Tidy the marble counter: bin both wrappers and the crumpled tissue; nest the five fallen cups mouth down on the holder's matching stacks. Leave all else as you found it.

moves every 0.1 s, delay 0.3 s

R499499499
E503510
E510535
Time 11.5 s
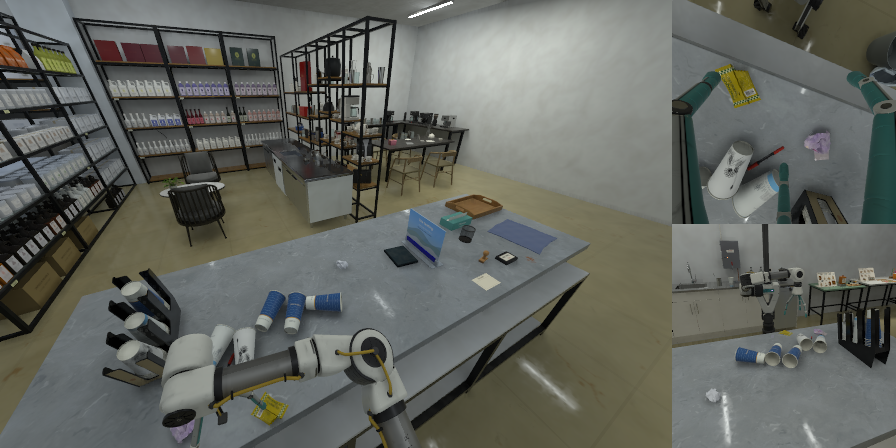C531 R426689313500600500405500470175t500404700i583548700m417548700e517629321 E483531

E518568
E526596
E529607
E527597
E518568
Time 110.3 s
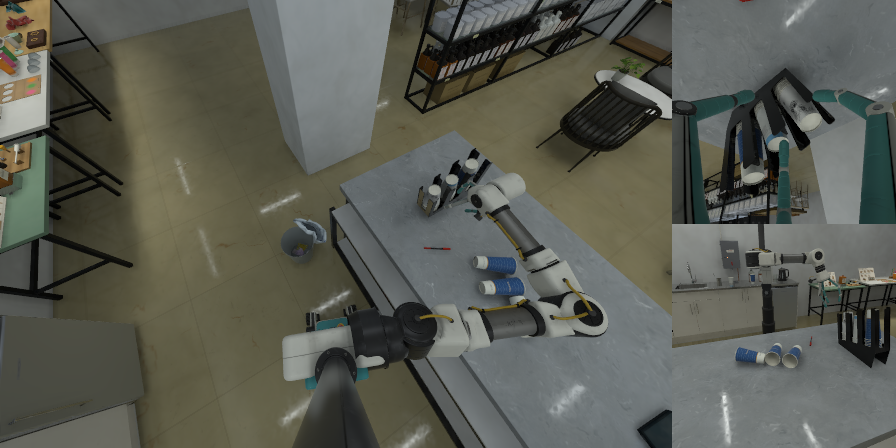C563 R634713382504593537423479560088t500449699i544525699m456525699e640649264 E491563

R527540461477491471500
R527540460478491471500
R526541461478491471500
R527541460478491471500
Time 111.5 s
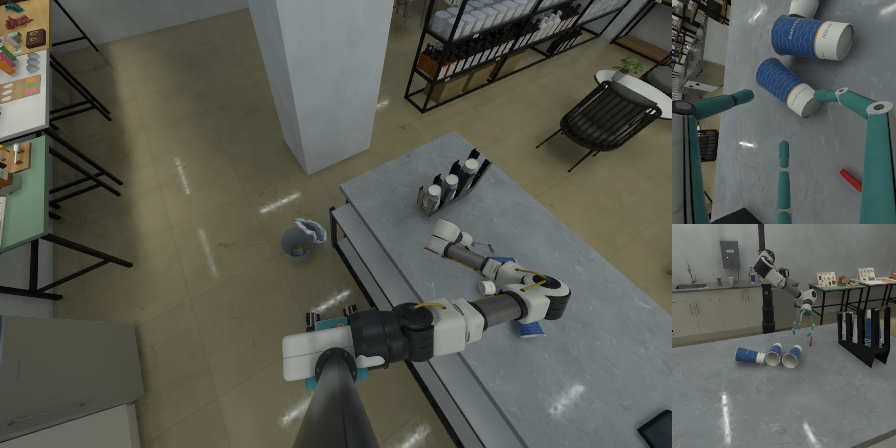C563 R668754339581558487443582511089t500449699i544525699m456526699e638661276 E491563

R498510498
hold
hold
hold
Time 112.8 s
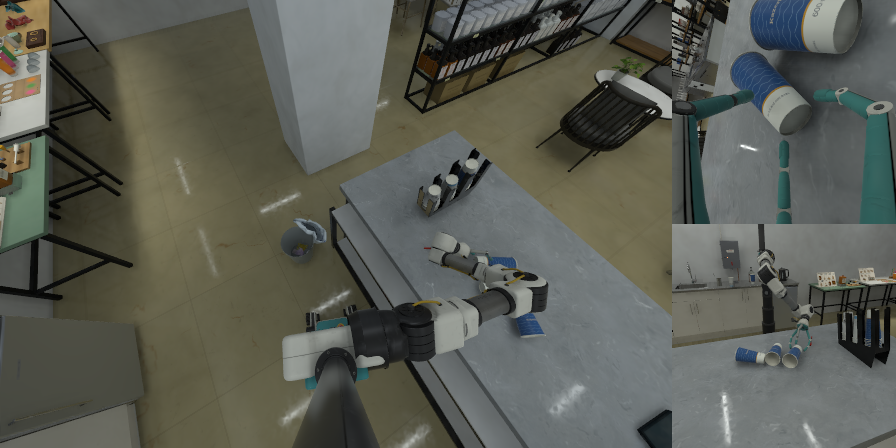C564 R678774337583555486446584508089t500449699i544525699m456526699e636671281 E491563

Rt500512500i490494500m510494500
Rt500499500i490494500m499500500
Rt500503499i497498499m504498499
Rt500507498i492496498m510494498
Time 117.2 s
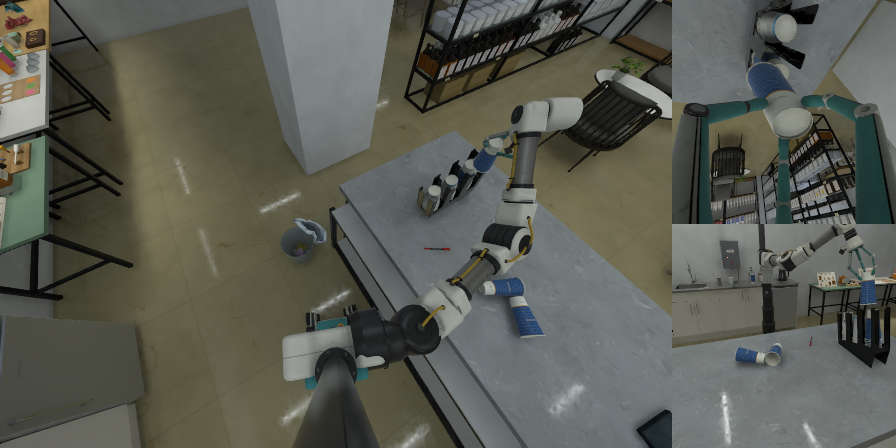C564 R657667424513587548465458584052t500469698i529515699m470516699e620652314 E491563

hold
R499499498
hold
hold
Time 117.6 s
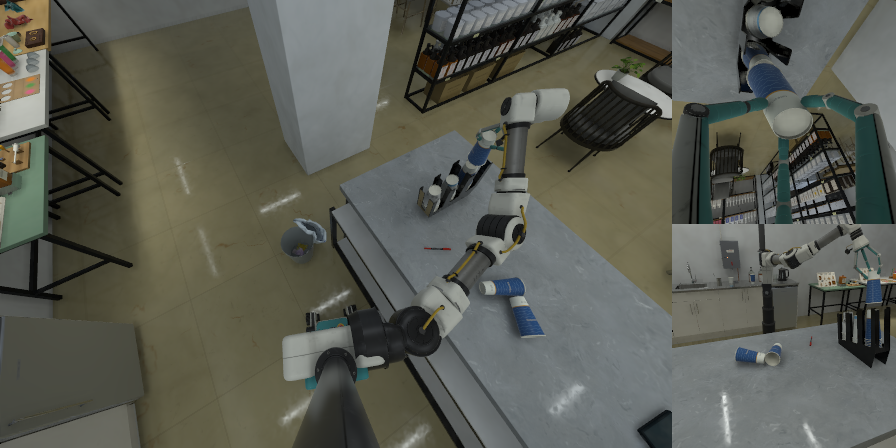C564 R654666430514586549464458584052t500469698i529515699m470516699e616649319 E491563

R499501498500500501500
R500504498500499502500
R502509499
R503514499499499501500
R505519500i491498498
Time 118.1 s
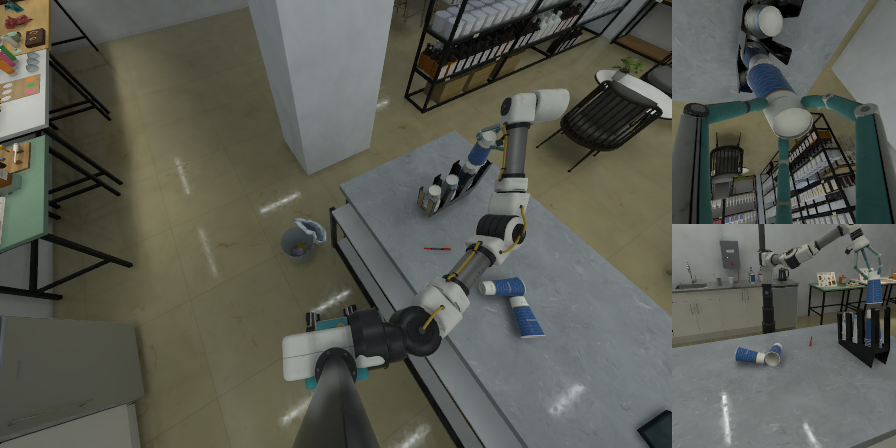C564 R654667430513586549465458584052t500469698i529515699m470516699e616649319 E491563

R505523501
R506530502
R507535502
R509541503
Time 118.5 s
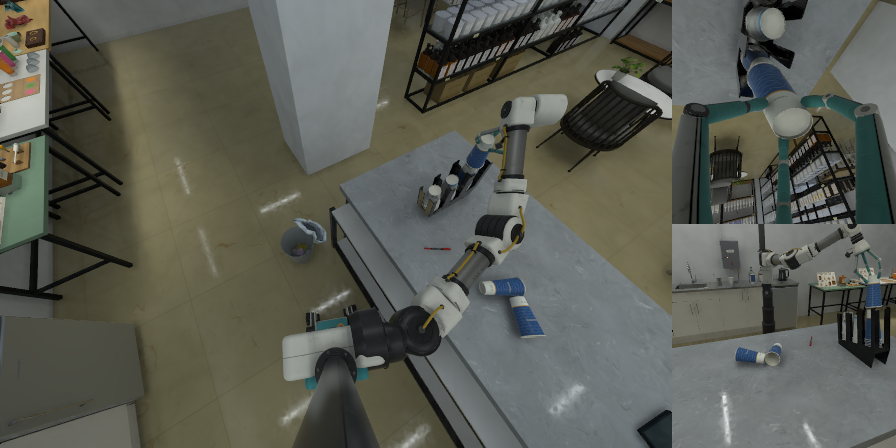C564 R656672431511587548464458584052t500469698i529515699m470516699e616650319 E491563

R509543503
R508542504
R506539503501500500500m510497498
R506534502i491498498
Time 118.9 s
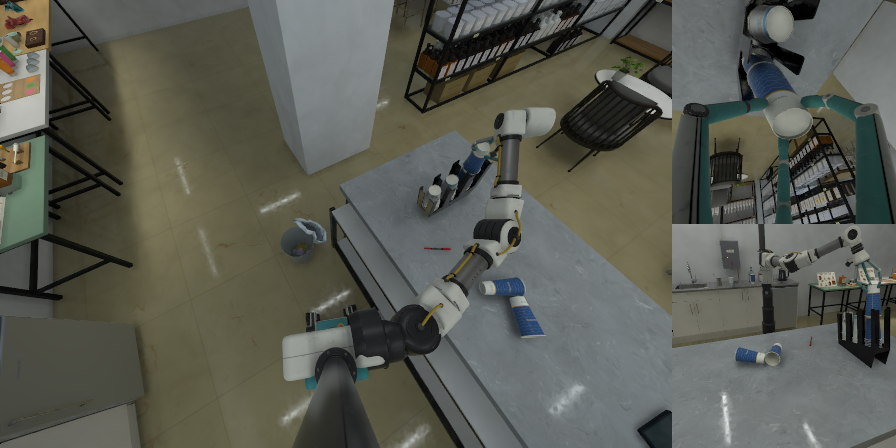C564 R659685433512587548464459584052t500469698i529515698m470516699e617654318 E491563

R505532501
R505530501t500501500
R504530501i489497498
R503526501
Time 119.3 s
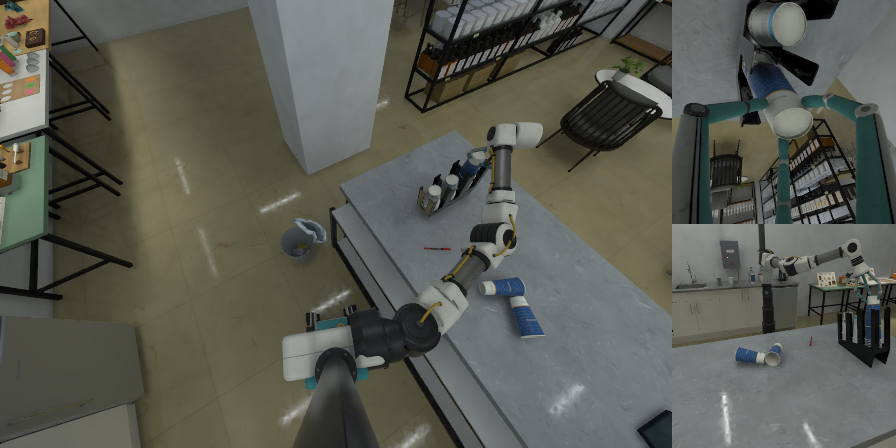C564 R661697435511587548464458584052t500469698i529516698m470516699e617660317 E491563

R502521499i491498499m508498499
R501512499t500501500i496499500m504499500
R500507498t500499500i499500500m501500500
R499504498i500500499m501500500
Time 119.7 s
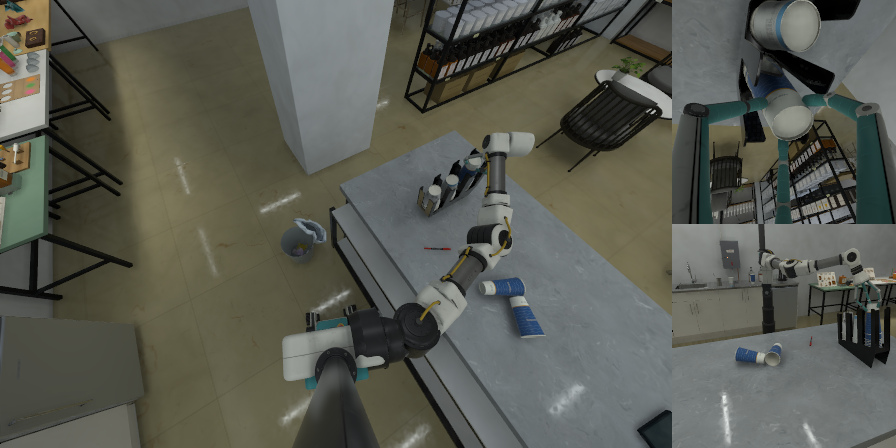C564 R664708436511587549464458583055t500469698i531516699m468517699e616663318 E491563

R499502498t500498500i500501499m500501499
R498501497t500497500i500501499m499501499
R498499497t500492500i503503500m496503500
Rt500492501i504504501m495504501
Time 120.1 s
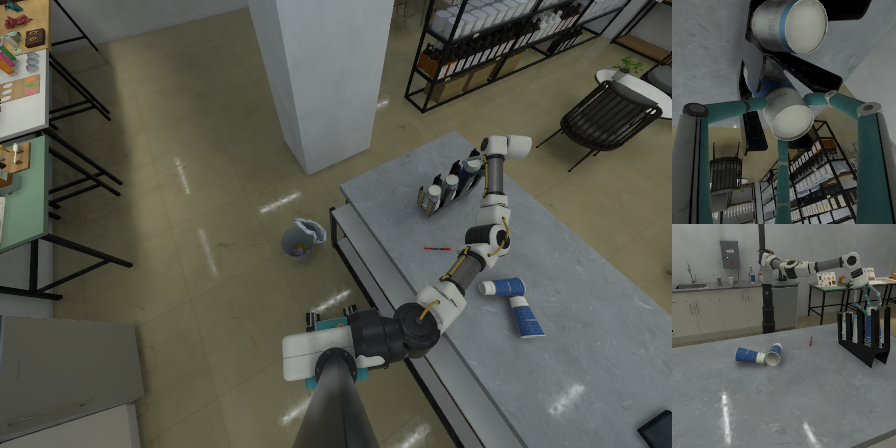C564 R665712436511587548464458584059t500468698i534517699m467518699e616665318 E491563

Rt500494501m497503501
Ri501502500m500501500
Rt500499500i499500500
Rt500499500i499500500
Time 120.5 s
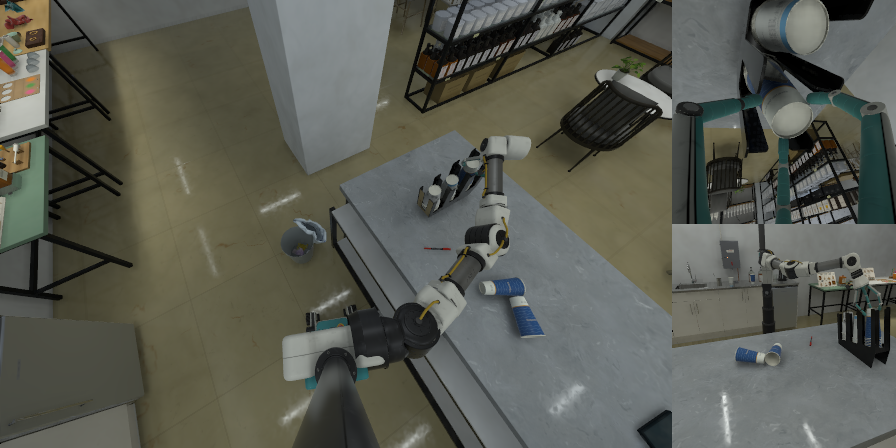C564 R665712436511587548464458584071t500460699i537520699m462521699e616665318 E491563

R497498496
R496498495
Re499497503
hold
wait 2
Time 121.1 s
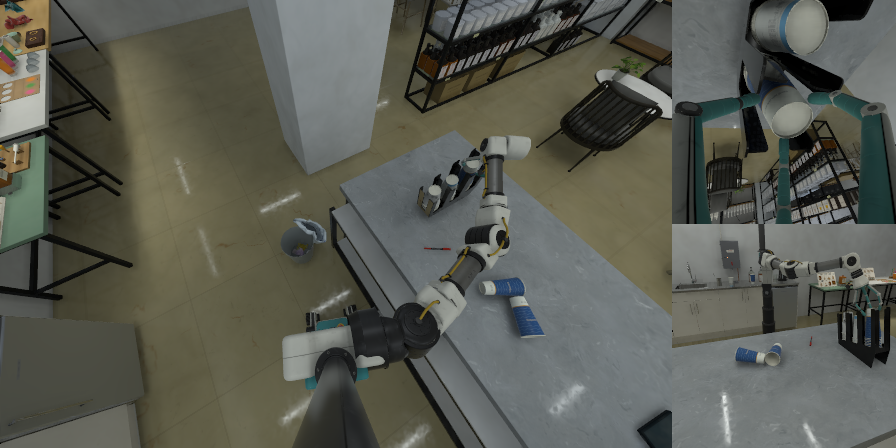C564 R664712436511587548464458584072t500458699i537521699m463521699e616665318 E491563

hold
R494484495
R491469492
R490452485
R493446476
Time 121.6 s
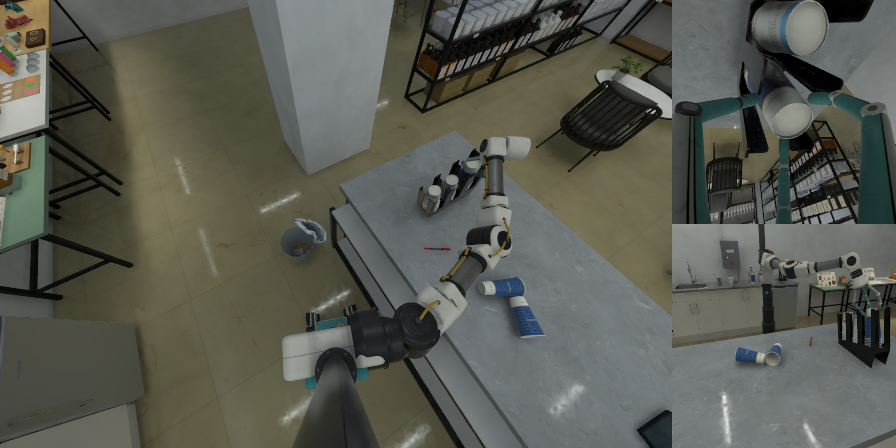C564 R664712436511587548464458584072t500458699i537521699m463521699e617665317 E491563

R505452459
R518464443499499500500t500497500i503502500m498501500
R526479429498498499500t500491500i507504500m493504500e537490442
R526490424495496496500i507504500e534487435
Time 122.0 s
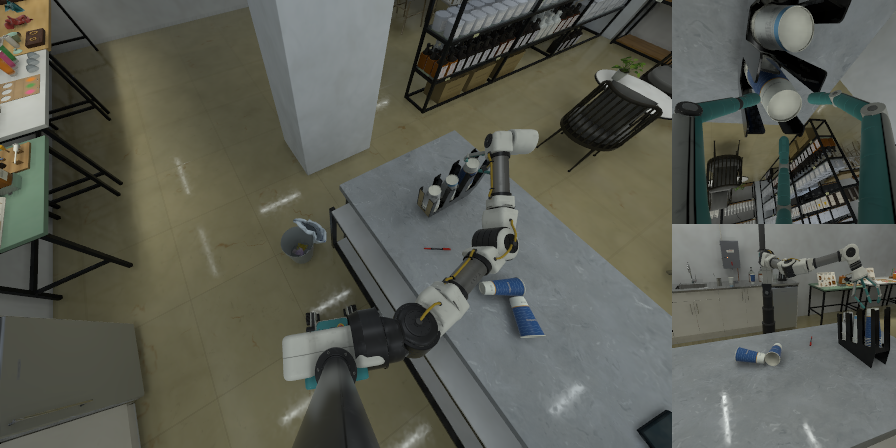C564 R662700432512587549464458584072t500458699i537521699m463521699e620662313 E491563

R517505424491492492500
R507519426486488487500
R498531429482485483500
R494538431479484481500
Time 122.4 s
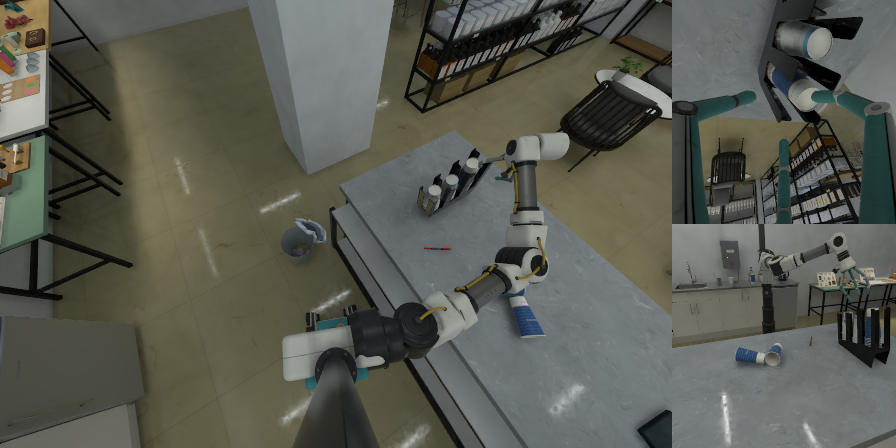C564 R668691415512587548463459584083t500452699i541524699m459524699e632658294 E491563

R492541432478483481500
R491542432478483480500
R491543432478483480500
R491544431478483480500
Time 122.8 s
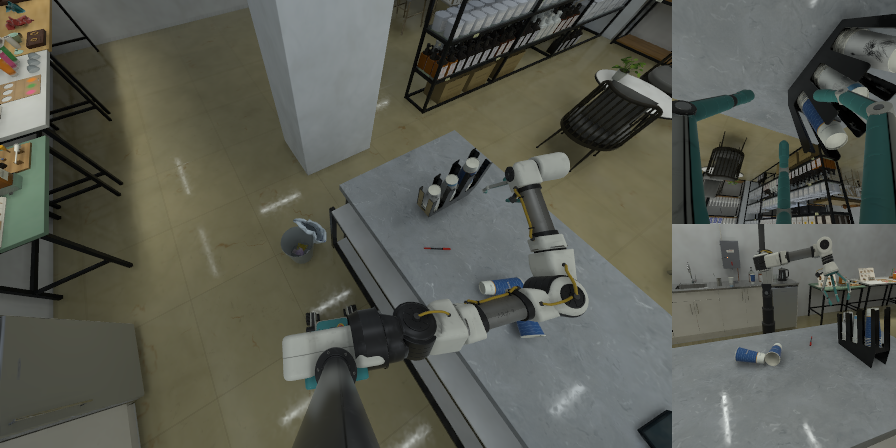C564 R671700387523591534444484582089t500449699i544525699m456525699e639652273 E491563

R492544432478483480500e498478472
R492544432479483480500e497479477
R491545431479483480500e497483481
R491545431479484480500
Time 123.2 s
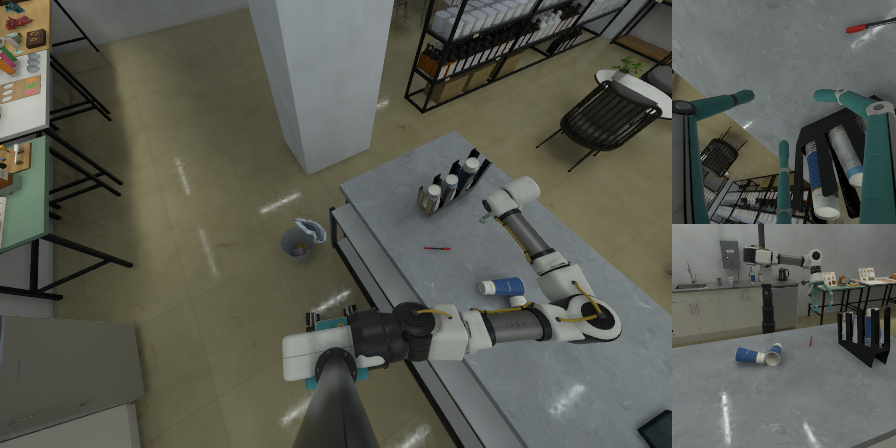C563 R670715364541590517430519569089t500449699i544525699m456525699e640643259 E491563

R491545430479484480500
R491545431479484480500
R492543433479484481500
R492541437481485482500
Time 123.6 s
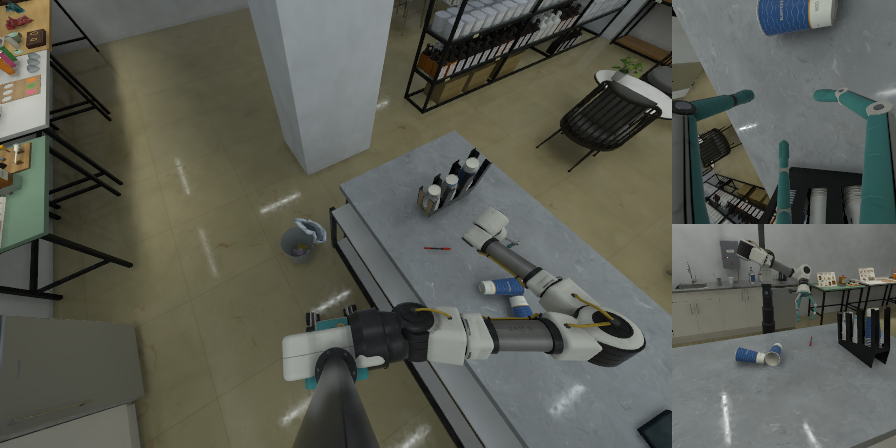C563 R669730340559580506427551545089t500449699i544525699m456525699e639636252 E491563

R494535447484487485500
R495528457487489488500
R496519470491493491500
R497512479494496494500
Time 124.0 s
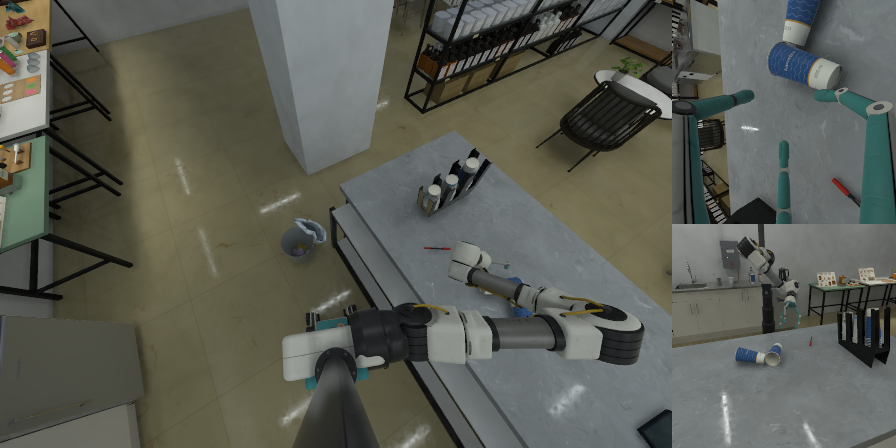C563 R668744317576565501436575517089t500449699i544525699m456525699e639634255 E491563

R498506489497498497500
hold
hold
hold
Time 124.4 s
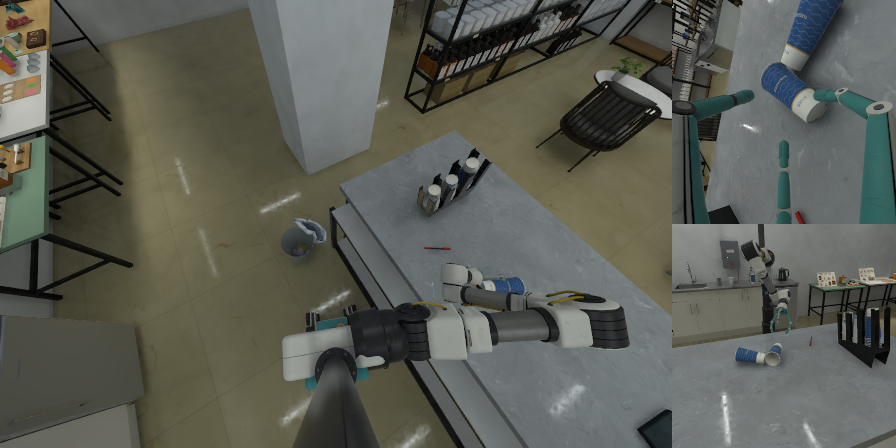C563 R668751305583555501444583500089t500449699i544525699m456525699e639638260 E491563

hold
hold
R499499500
R500499501
R500499502
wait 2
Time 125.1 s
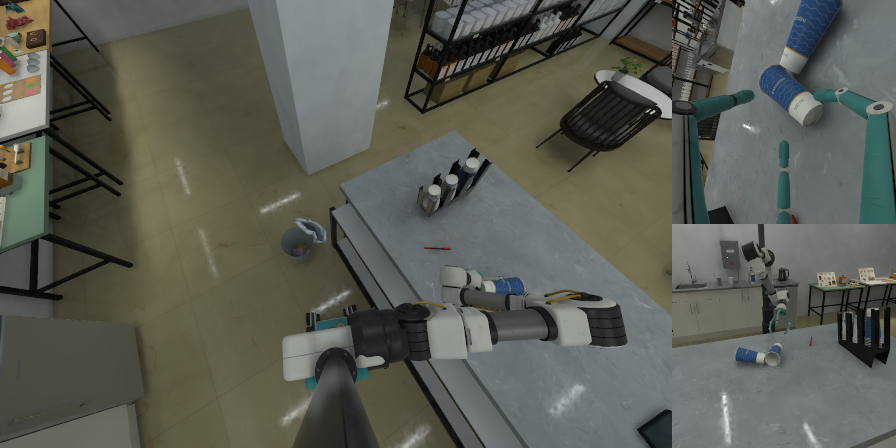C563 R668752304584555502445584499089t500449699i544525699m456525699e640638260 E491563

hold
R498513499
R497527499
R499539499500499499500
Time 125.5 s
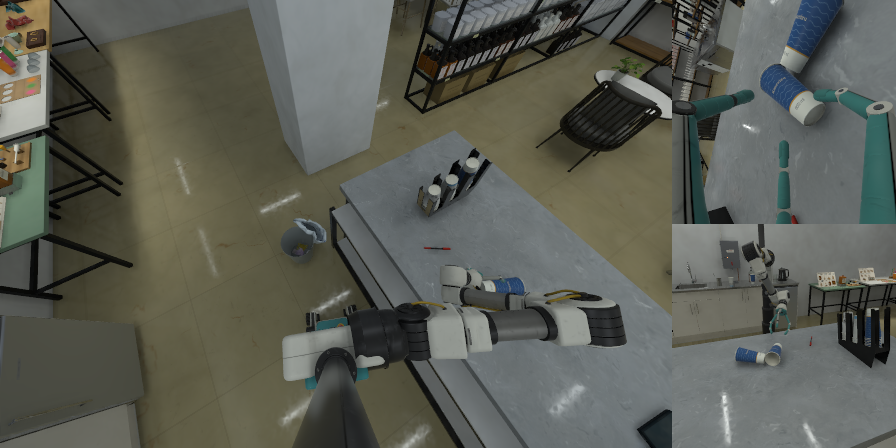C563 R668752305584555501445584499089t500449699i544525699m456525699e640639260 E491563

R504541499
R511536499
R517529499
R522523500
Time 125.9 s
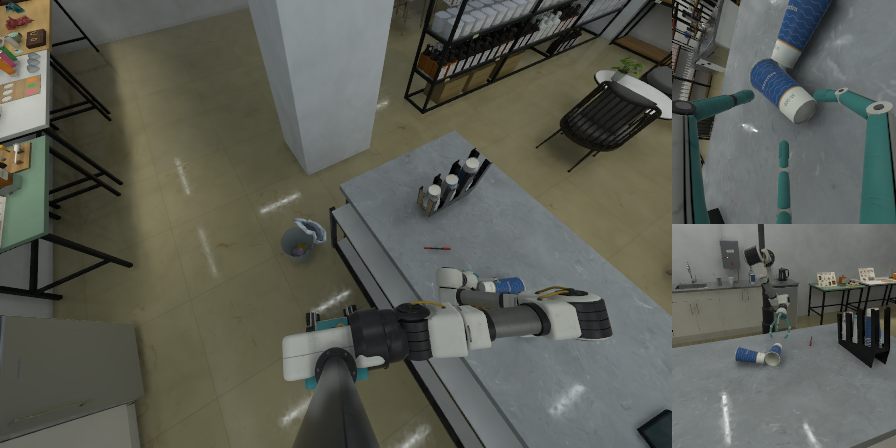C563 R668761305584555502446584499089t500449699i544525699m456525699e640645264 E491563

R524518500
R521514500
R516509499t500503500i498499500m503499500
R508505499t500508500i493496500m507496500
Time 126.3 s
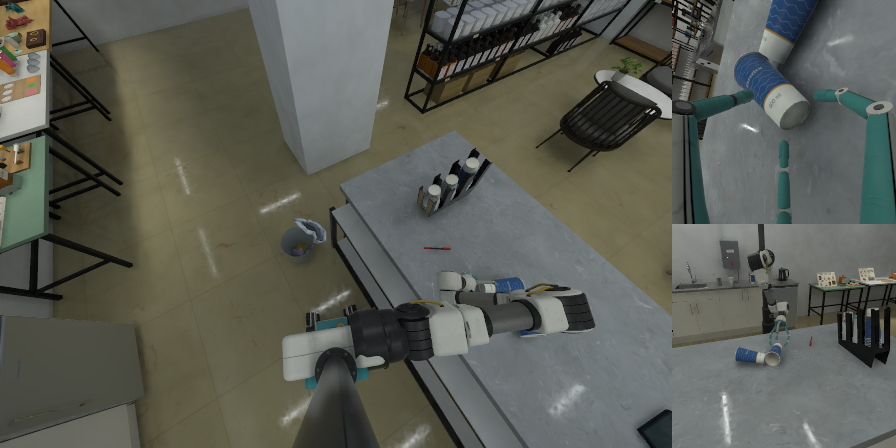C563 R674772305584554502446584499089t500449699i544525699m456525699e640653267 E491563

Rt500512500i490494500m510494500
R500499500t500512500i490494500m510494500
Rt500512500i490494500m510494500
Rt500499500i490494500m499500500
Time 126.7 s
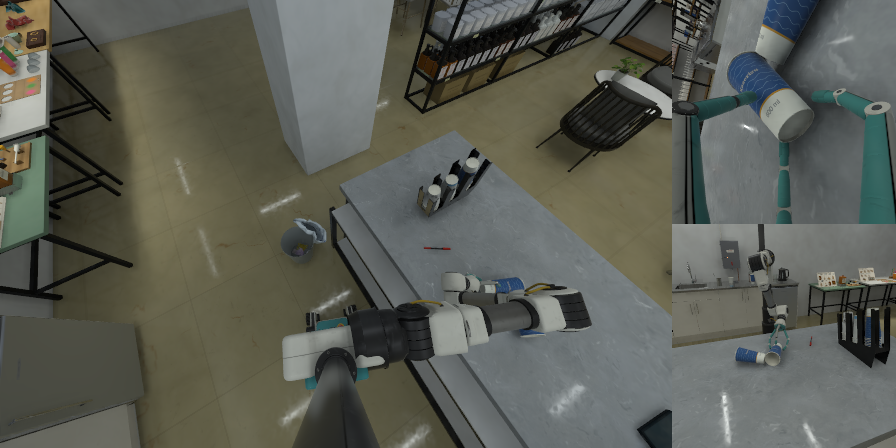C563 R680775305584554502446584499078t500455699i540523699m461523699e640654268 E491563

Rt500502499i496498499m504497499
Rt500507498i492496498m510494498
R499497499t500512498i491495497m516493497
R499485499i489494497
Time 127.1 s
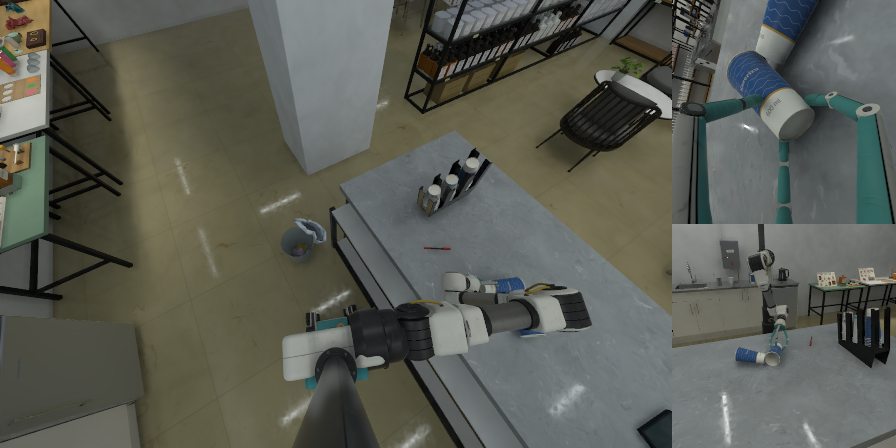C563 R680775305584554502446584499065t500461700i532518700m464520700e640654268 E491563

R499470499t500509499
R499455500i488494498e500467482
R498447499i487496498
R498446499t500503500
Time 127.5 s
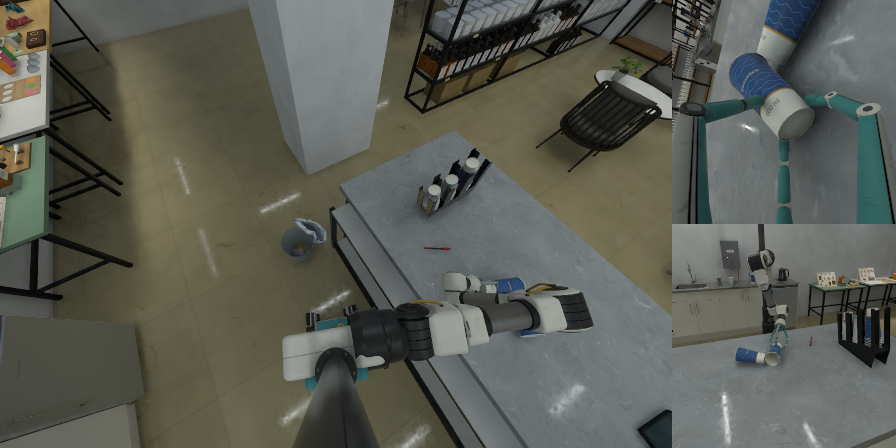C563 R680773305584554502446584499060t500465699i532517699m467519699e640653268 E491563

R499450499i487498498m513496498
R499462499
R499474499m513497498
R499486499t500502499
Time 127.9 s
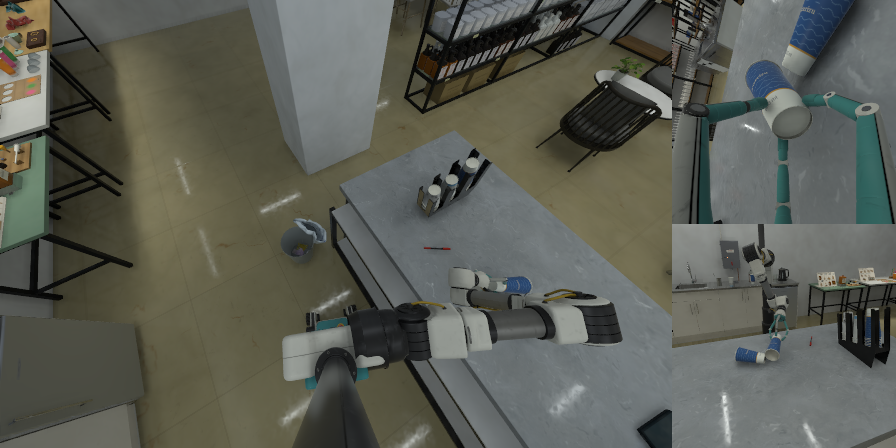C563 R679757305584554502446584499055t500469699i531516699m468516699e640641261 E491563

hold
R499497500i488498498m513497498
Rt500501500
Ri488498497m513497497
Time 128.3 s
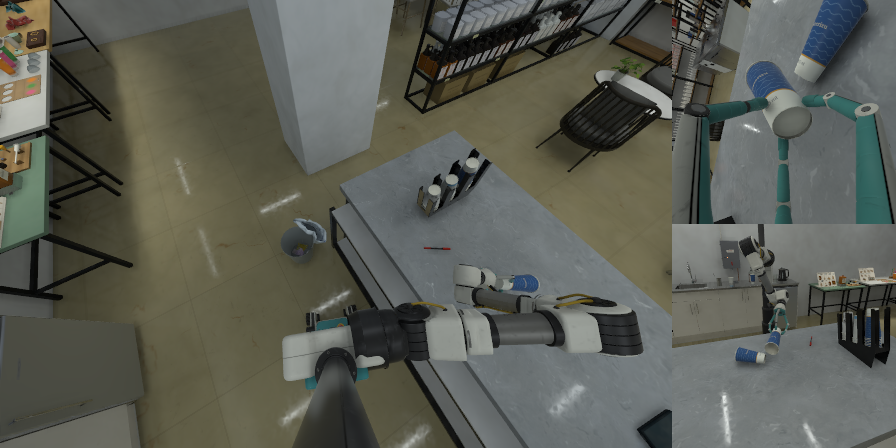C563 R680748305584554502446584499054t500469698i530516699m469517699e638633257 E491563

R499497501
R498490510503503503500
R498479521507506507500t500501500
R497466536512509512500i488499498
R497456546515512515500e496487478
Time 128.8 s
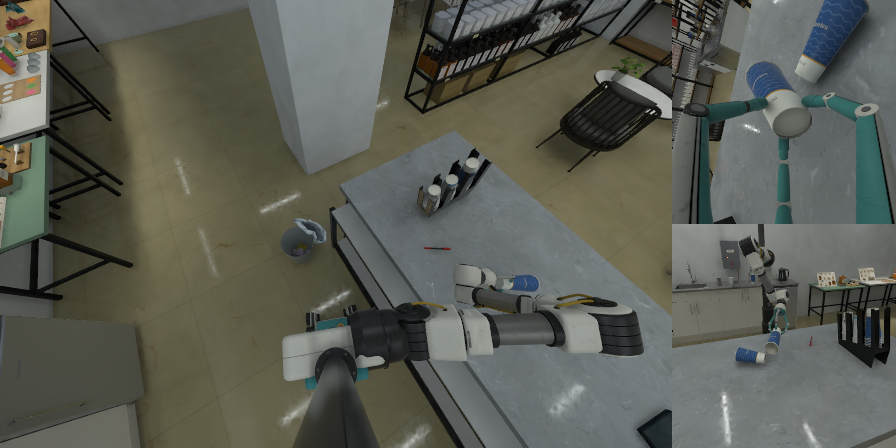C563 R680748305584554502446584499053t500469698i529516699m470517699e638632257 E491563

R497448555518514518500e497493478
R497444560520516519500m513498498e499500484
R497441562521516520500e501507491
R497441563521516520500e504514500
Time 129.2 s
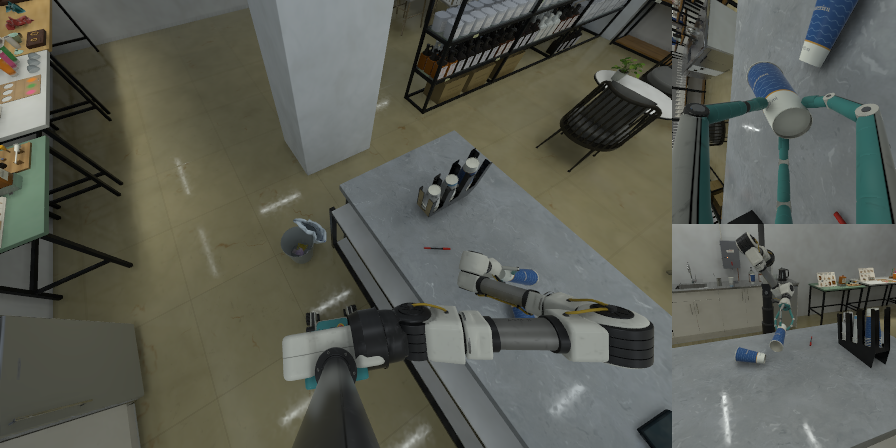C563 R679740315577563501437577513052t500469698i529517698m471517699e637628252 E491563

R497441563521516521500e506521508
R497442562521516521500t500503499i492495498m508495498
R497443561521516521500
R496443561521516520500
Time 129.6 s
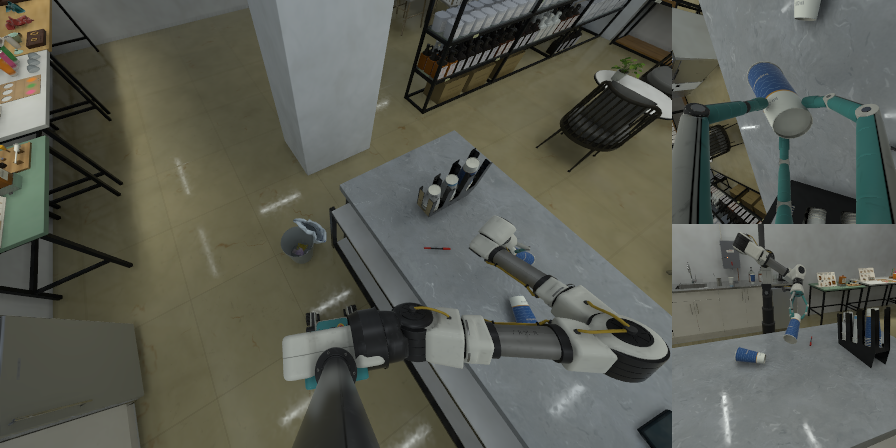C563 R677722336562579505427554541052t500469698i529517698m471517699e637629247 E491563

R496443560521516520500i491497499m508497499
R496443560521517520500i491498499
R497444560521517520500
R496445560522517520500t500502500m509497498
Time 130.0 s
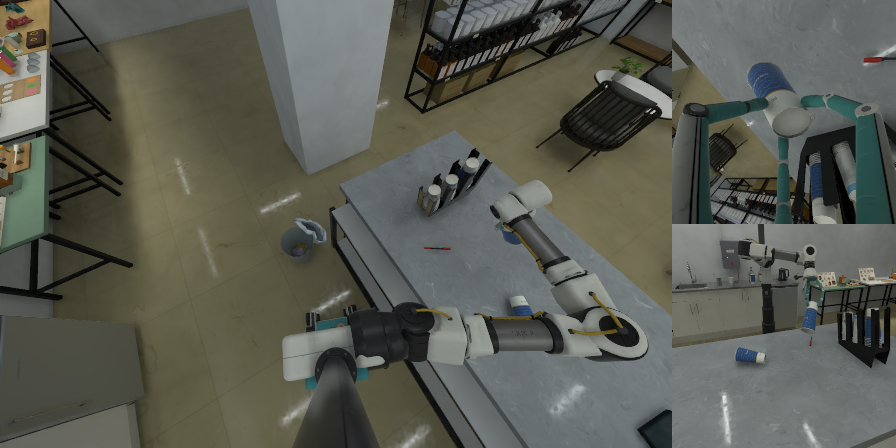C563 R675703358542589516428523565051t500470698i529515698m471516698e639637254 E491563

R495446560521516519500
R493449561520515519500e480529576
R486456564517513516500m509498498e472520580
R478466568513511512500e465507578
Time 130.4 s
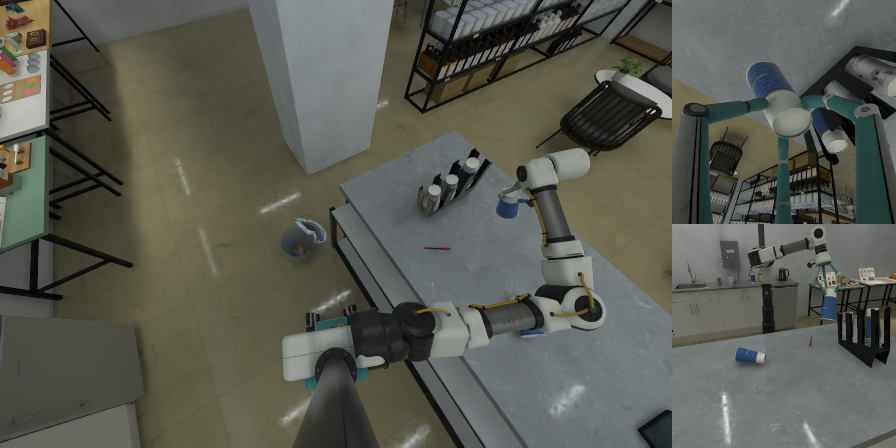C563 R674687377527592529439493579052t500470698i528516699m470516699e639649271 E491563

R468477570509507506500
R463486569505504503500
R463493561m510498498
R468496550
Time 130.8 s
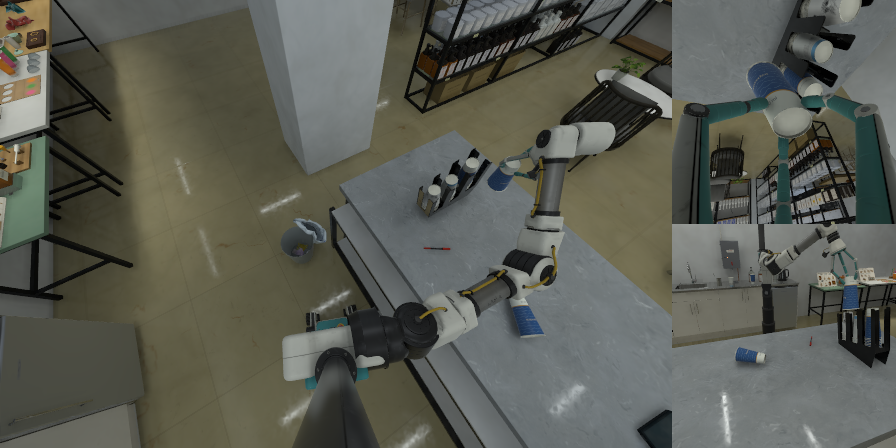C564 R669670403511587547460461583052t500470698i529516699m471516699e630657297 E491563

R477497535
R485497522i490498498
R492498510
hold
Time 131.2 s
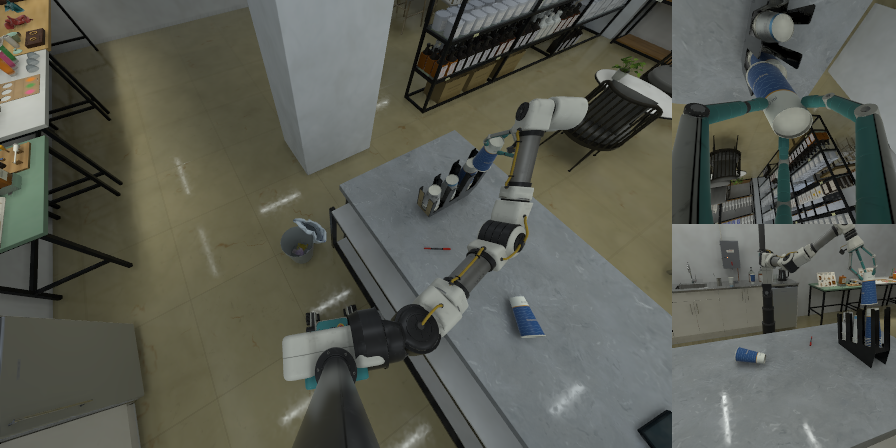C564 R658666425510586550464457582052t500470698i529516699m471517699e617653317 E491563

R498499498
hold
hold
R498500497499501499500
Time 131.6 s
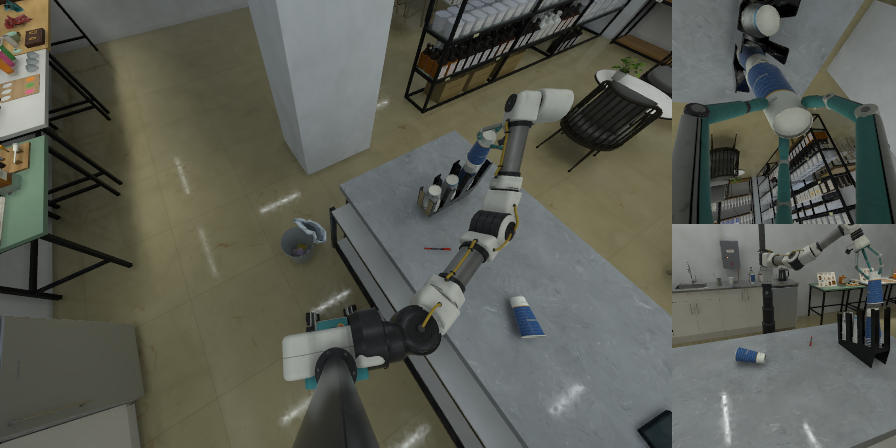C564 R654666431511586550464456582052t500470698i529516699m471517699e612651322 E491563

R499503498498501499500
R500508498498501499500
R501513499498501499500
R503518500
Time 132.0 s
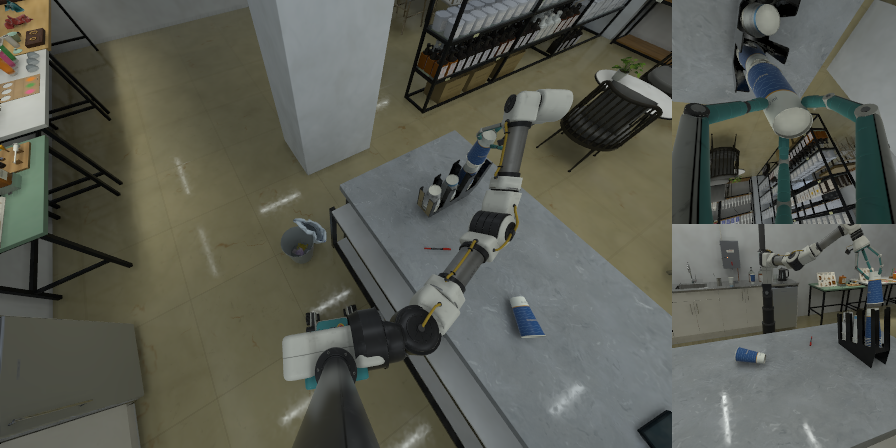C564 R654666431511586550464457582052t500470698i529516699m471517699e612651322 E491563

R504520501
R503519501
R502514500t500501500
R501508498t500508499i489493498m511493498
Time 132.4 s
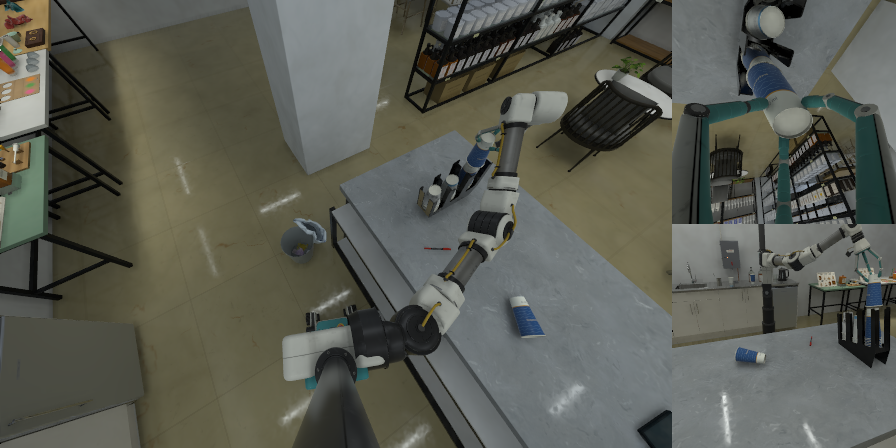C564 R656670431513587548464459584052t500470698i529516699m471517699e612652323 E491563

hold
R498499497
Rt500507499i488494498m512494498
Rm513495497
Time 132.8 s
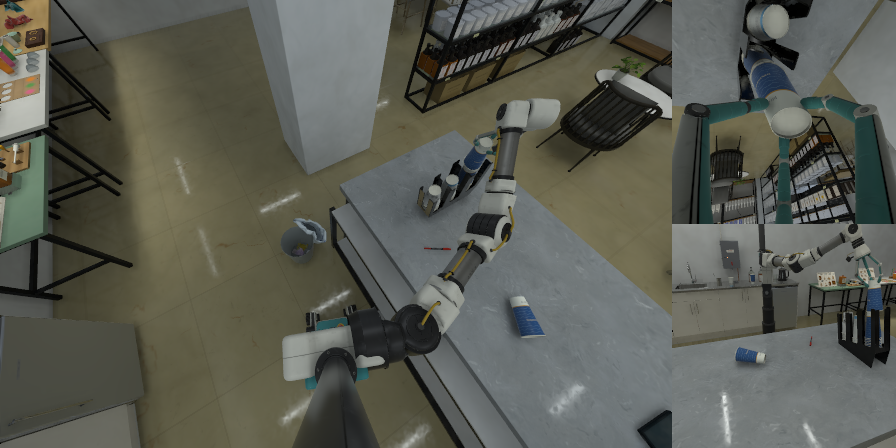C564 R657676432513587547464459584048t500471698i527515698m473516698e612655323 E491563

R498497497i487494497
R495486496i486494497m514495497
R492474494
R490469494
R490474494
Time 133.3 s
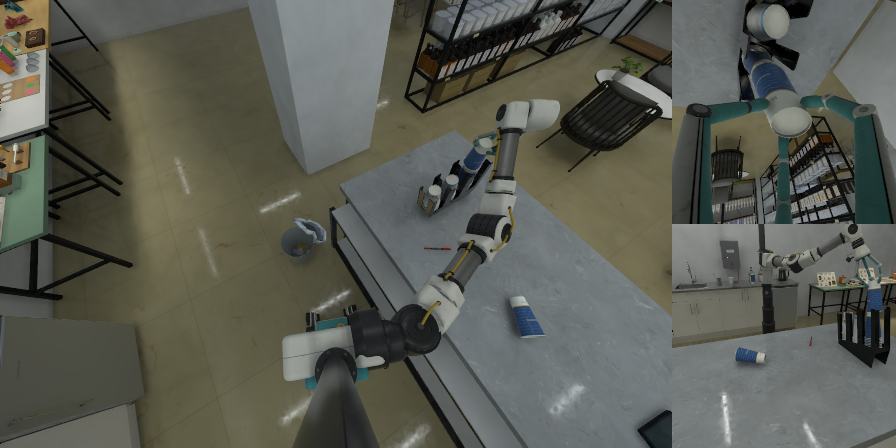C564 R657677432513587548464459584049t500471699i528515699m472516699e612655322 E491563

R493484496t500506499i485495497
hold
R498497497
hold
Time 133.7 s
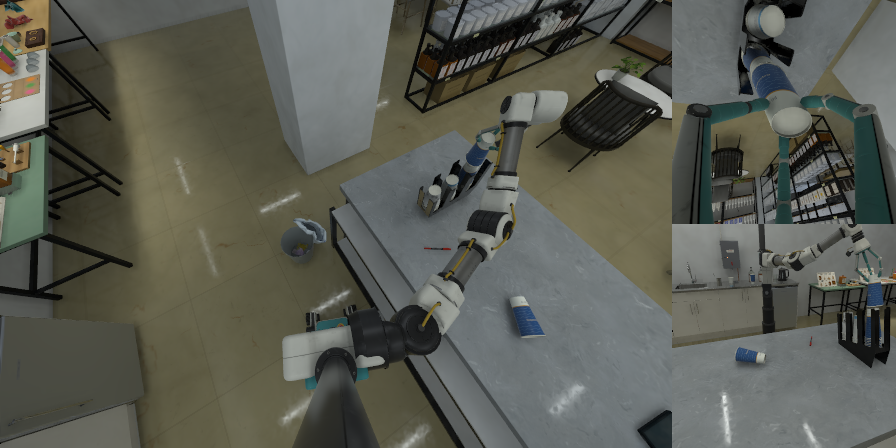C564 R655668431513587548464459584049t500471699i528515699m472516699e611651324 E491563

hold
R498498497499501499500
R497498497498501499500
R497498497497501498500i485496497m515495497
R497498497497501498500
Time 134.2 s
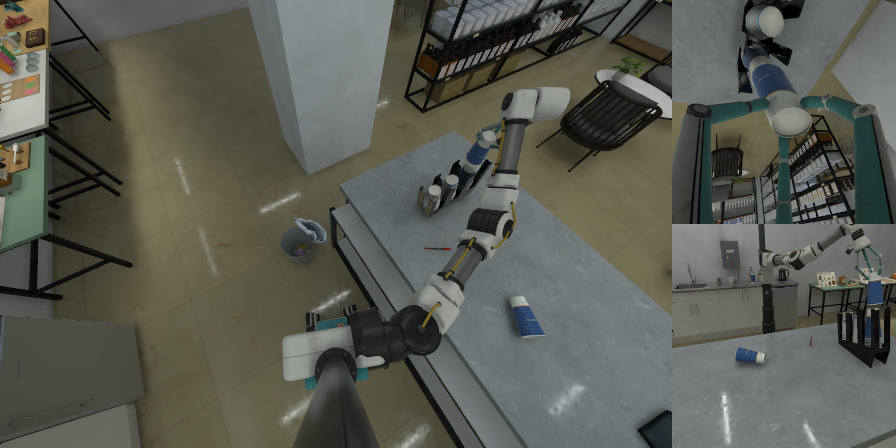C564 R654667431513587548464459584049t500471699i527516699m472516699e611650324 E491563

R498502497
R500509498498501499500
R502516500t500505499i486496497m514496497
R503520501
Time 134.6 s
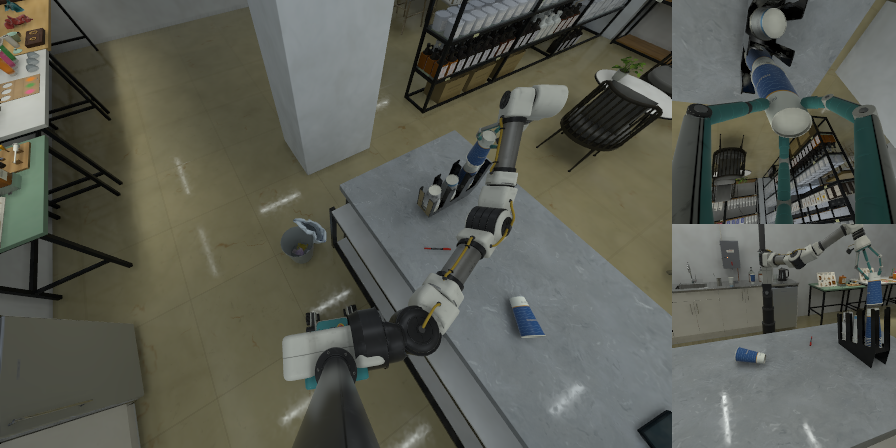C564 R654667431514588545465462585049t500471699i527516699m472516699e609649325 E491563

R503519501
R503516499t500504499
R501509498m515496497e501500499
Ri485495497
